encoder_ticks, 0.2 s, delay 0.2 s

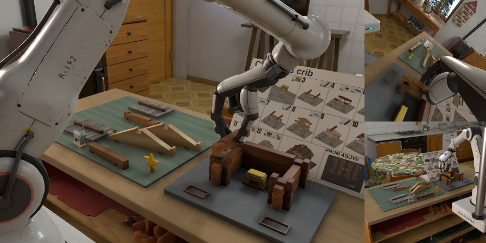R joints 20 31 84 4 100 -153, 602 -67 131, -1 2 -100, -4 100 2, 16, tips 22 47 177, 34 84 178, 9 84 178, -15 60 80, -31 59 72. Torso joints 474. Base. Camera -101 -455 502, 72 57 -39, 62 -78 1
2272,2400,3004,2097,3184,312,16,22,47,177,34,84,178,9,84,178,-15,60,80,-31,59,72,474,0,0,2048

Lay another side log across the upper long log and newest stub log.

2271,2401,3007,2096,3175,315,1,22,58,174,32,80,176,8,78,175,-15,61,80,-30,59,72,474,0,0,2048
